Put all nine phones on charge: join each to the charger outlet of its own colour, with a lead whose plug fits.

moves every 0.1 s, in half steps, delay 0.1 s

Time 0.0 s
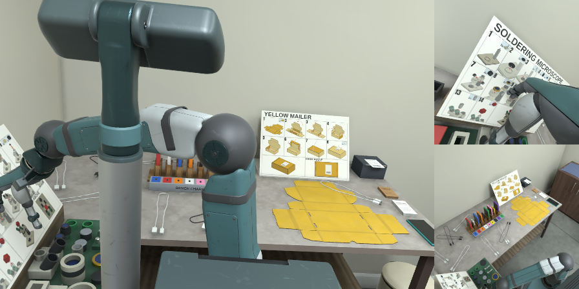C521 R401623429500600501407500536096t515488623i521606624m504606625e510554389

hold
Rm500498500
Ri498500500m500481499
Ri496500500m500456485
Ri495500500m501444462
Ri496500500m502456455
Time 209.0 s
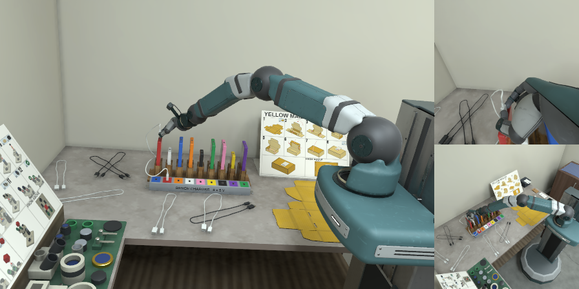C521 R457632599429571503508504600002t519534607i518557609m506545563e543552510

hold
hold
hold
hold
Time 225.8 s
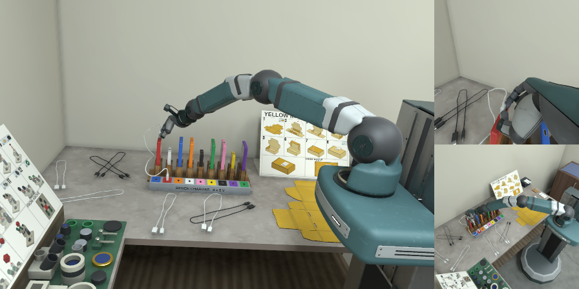C521 R457633600444583499493496600002t518534607i519556609m506545563e543554511

hold
hold
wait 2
R498512499500500500500
R496512499499502502500
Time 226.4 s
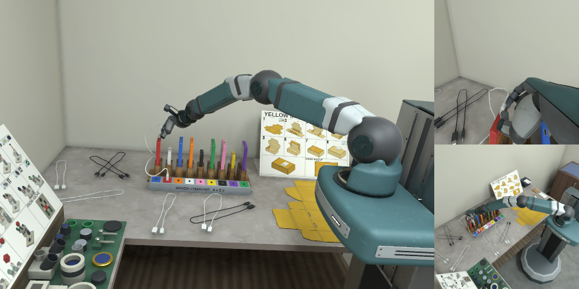C521 R458633600444583499493496600002t517534607i519556608m506545563e543555511

R496512499499502502500
R494512500
hold
R494514500
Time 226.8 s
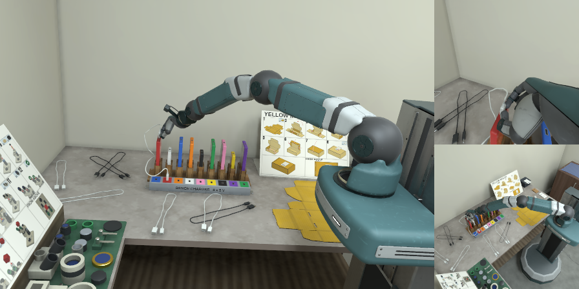C521 R457633600442582500494496600002t517534607i519556609m506545563e543555511

hold
hold
R496516499499498498500
R496518499
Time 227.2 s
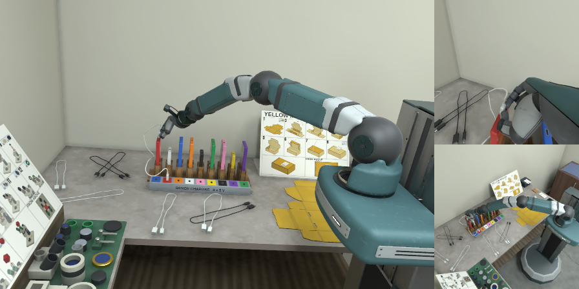C521 R457633600442582500493496600002t517534607i519556608m506545563e542555511

R495520497498500501500
R495522497499502502500
R493524498498500501500
Rt504524482i505477482
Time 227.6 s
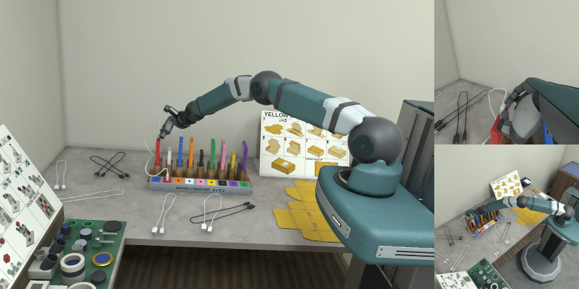C521 R457633600441581500494495600002t517534607i519556608m506545563e542555511

R496524499499498496500
R496524499
hold
R496524499498500499500
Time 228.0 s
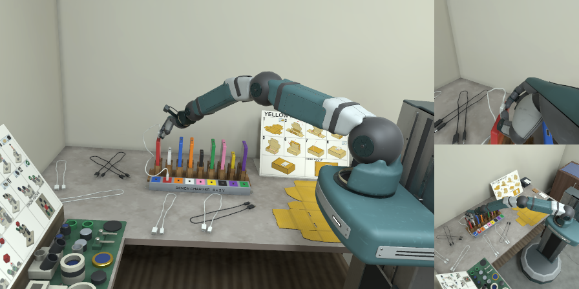C521 R457633600442582500493495600002t517534607i519556608m506545563e542556511

hold
hold
R497522497497502503500
R497522497497504505500
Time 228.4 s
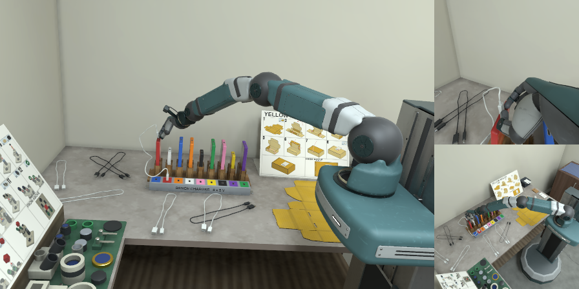C521 R456633600442581500493495600001t518534607i519556608m506545563e542556511

R497524497498502501500
R497524497499498496500
R497526497
R497526497498500499500
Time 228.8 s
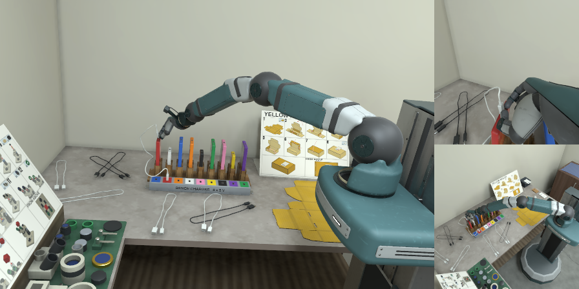C521 R456633600441581501494495600001t518535607i518557608m506545563e542556511

hold
hold
R495524497498500499500
Rt502522485
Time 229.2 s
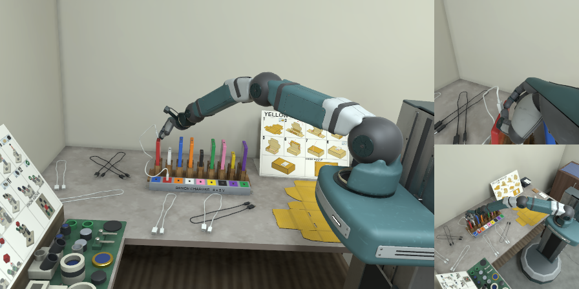C521 R456634600440580501495495600001t519536605i518557608m506545563e542556511

hold
hold
hold
R496502501t502519488i505481486
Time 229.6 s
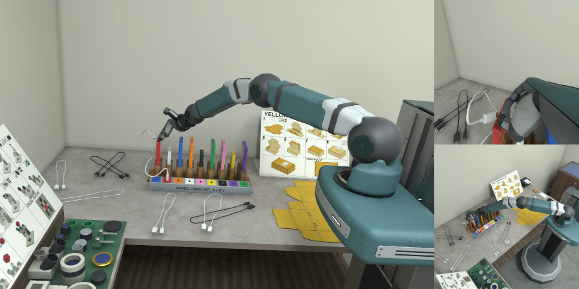C521 R456636599441581500495496600000t520540603i520551605m506545563e542557511

R504490501502500499500i504481486
R502488501
Rt502521486i505480484
R500498500
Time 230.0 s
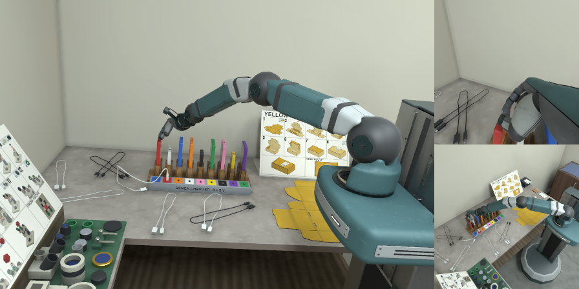C521 R456635599441581500494495600000t519540604i520550607m506545563e542556510

R500500500t502522485i505480483
Rt502520487i505482485m500501498
Rt501515490i504485489m500501497
Rt501511492i503489491
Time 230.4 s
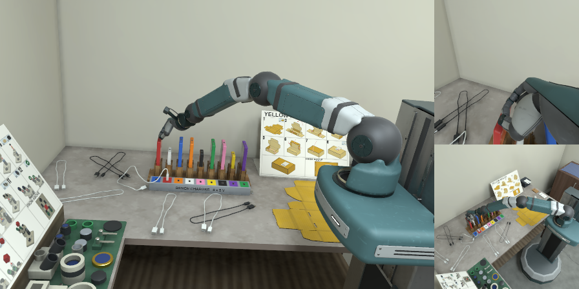C521 R456635600441581500494495600000t519541605i519550608m506546562e542556511

Rt500506495i502493494m500501498
Rt499502498i501497497m500501498
Rt499498500i501501500m500500499
Rt499498500m500498503
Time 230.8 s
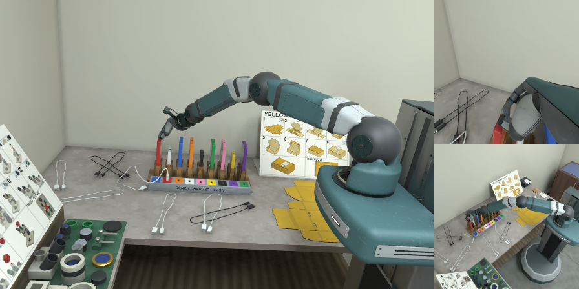C521 R456635600441581500494495600000t519540605i519551607m506547559e542556511

Rt499498500i500501500m500498506
Rm500498507
Rt501509494i502491493m500499505
Rt503518488i504483487
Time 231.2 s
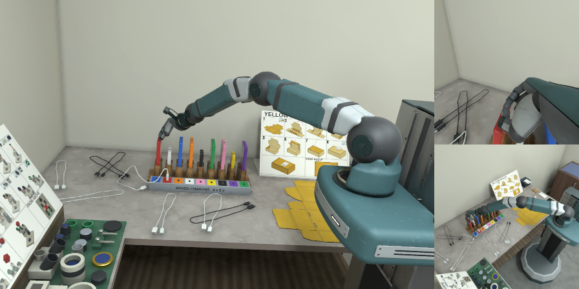C521 R456635600441581500494495600000t518538605i520552607m506544565e542556511

Rt503521485i505481484m500500499
Rt503517489i504485488m500500497
Rt502513492i503489492
Rt501508495i502492495m500500497
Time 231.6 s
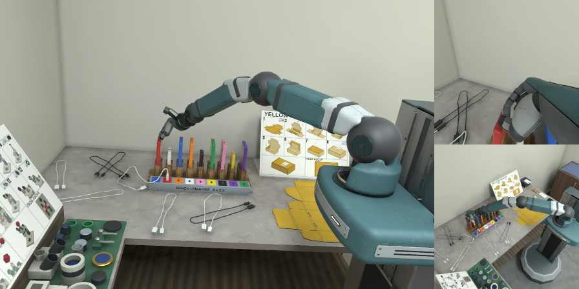C521 R456635600441581500494495600000t518541604i520550606m507544565e542556511

Rt501504497i502496497m500500497
Rt500499500i501500500
Rt500497501i500503501m500501499
R500494500t499496501
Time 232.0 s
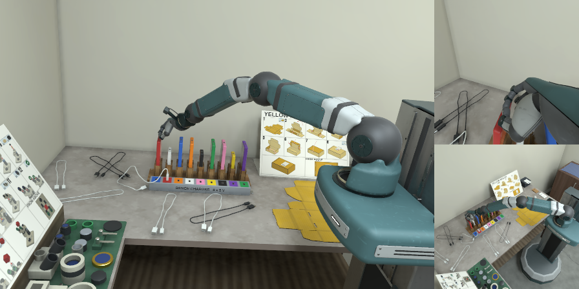C521 R456635600441581500494495600000t518540604i521551606m507544561e542556511

R500482500t499495501i499506501m500500505
R500468494500500500500t499488501i498515501m500499508
R502456485500498500500t499485503i497518501m500497509
R501462462t500489501i498513500m500499508
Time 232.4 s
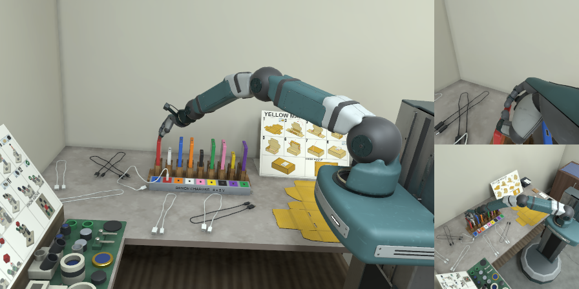C521 R456630599441581500494495600006t517531605i519561608m507544567e543552510

R502482429496494499500t498484503i497517502m500500506
R496504407495492497500t498484510i497520515
R484520405493492498500t498482516i498515515
R472534410493492498500t499489513
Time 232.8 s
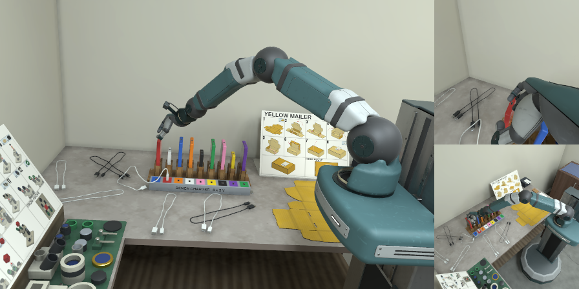C521 R456627583441581496490498599036t516513613i515585618m507543574e542538505

R463542417493490498500t500495507i500502503
R461546418493490498500
R461546418491492498500t500500501
R465548416491492498500
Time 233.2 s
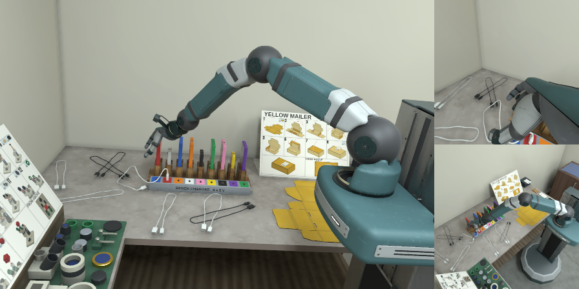C521 R449636564443581487483503598046t515505623i515589624m507543574e537537499

R467550418493490498500
R470558434493492498500
R472574462493496498500
R479580498496500499500
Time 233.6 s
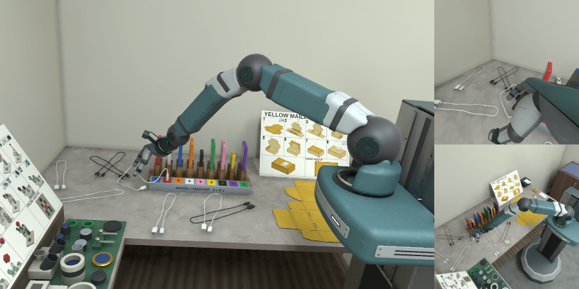C521 R442649549445581480478509597047t515504623i515590624m507543574e531542495

R488576531498504499500
R497560545498506501500
R501544539498506501500
R502528527
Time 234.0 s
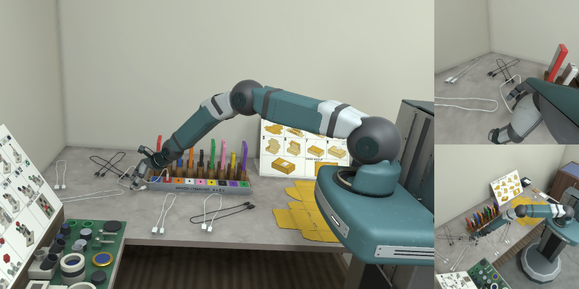C521 R439664555445581480481511597047t515504623i515590624m507543574e529560497

R502512514500502500500
hold
hold
hold
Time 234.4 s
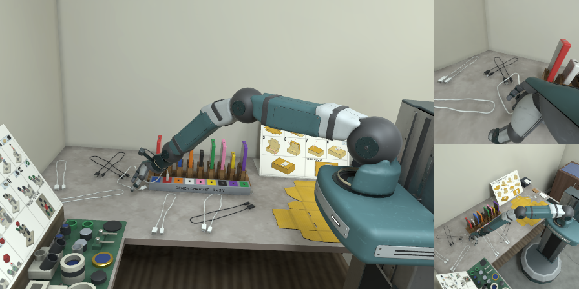C521 R439666557445581480482512598047t515504623i515590624m507543574e529566498

R501522502
R499542498
R504538484501498502500
R508522471
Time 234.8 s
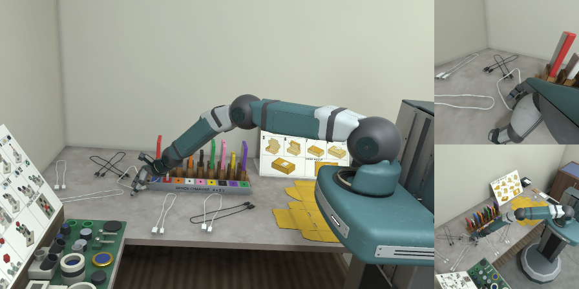C521 R440672557445581480482512598047t515504623i515590624m507543574e530570498

R511508459500496500500
R513502452500494500500
R514500450500494500500
R514500450500494500500
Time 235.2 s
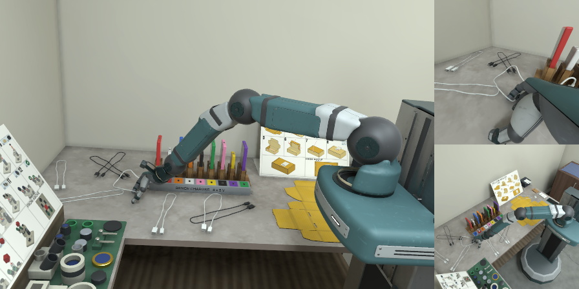C521 R442674548445581479479511597047t515504623i515590624m507543574e528566496

R514500450
R516500449500496500500
R518500449499494498500
R517498453
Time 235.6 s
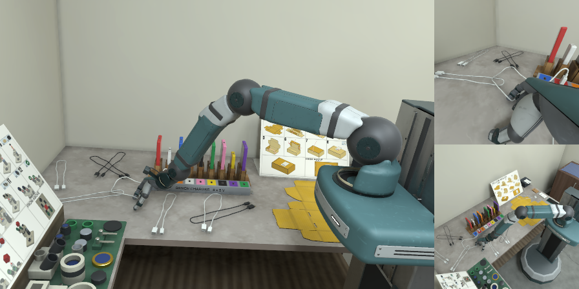C521 R446674537446581477475511596047t515504623i515590624m507543574e527559494

R514488463500496500500
R509472474
R504460486
R500452494
